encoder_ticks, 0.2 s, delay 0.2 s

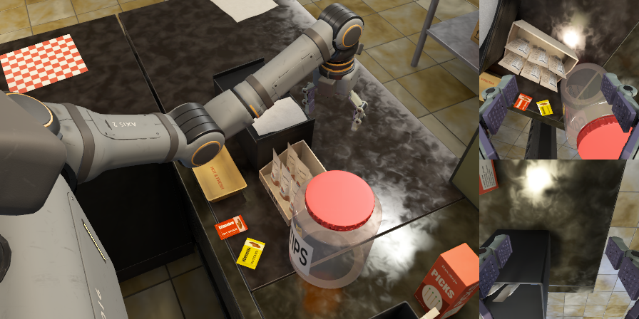R joints 49 0 51 0 -99 0, 641 -217 174, 0 0 -100, 0 -100 0, 106. L joints 49 13 64 11 -110 26, 634 322 263, 6 -2 -100, 53 -85 5, 96. Torso joints 874. Camera 202 -228 937, 23 60 -77, 91 -40 -4
2603,2049,2623,2049,919,2048,106,2611,2201,2772,2174,798,2346,96,874

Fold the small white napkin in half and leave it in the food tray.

2605,2048,2620,2048,920,2048,106,2531,2334,2824,2284,804,2526,37,874
